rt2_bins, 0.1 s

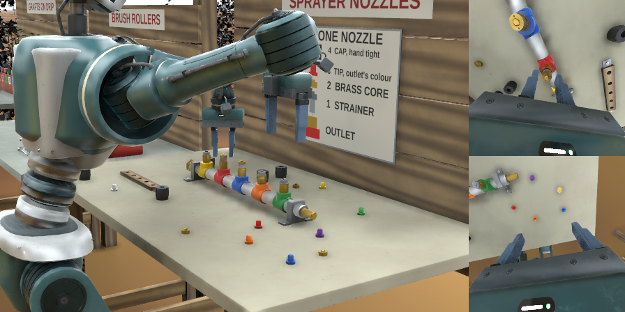R 370 -241 253, 0 1 -100, -4 -100 -1, 95. L 510 236 108, 0 0 -100, -78 62 0, 33. Base. Camera -441 -1351 499, 52 83 -21, 85 -53 0

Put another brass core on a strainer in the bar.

0 133 122 110 128 128 126 117 133 126 134 125 130 140 179 128 128 128
